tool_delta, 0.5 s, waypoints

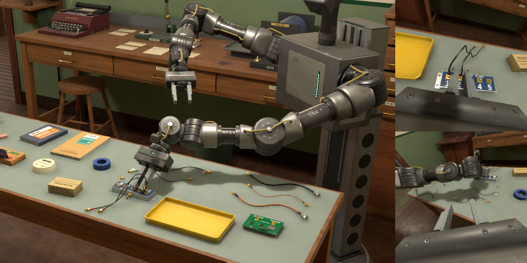R -42 656 1789, 10 47 -88, -99 0 -11, 40. L -163 812 1445, -42 61 -67, -85 -1 53, 12. Camera 849, 1 40 92, 100 -2 0

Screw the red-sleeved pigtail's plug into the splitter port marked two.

R500500499500500500500 L500499499499500501488
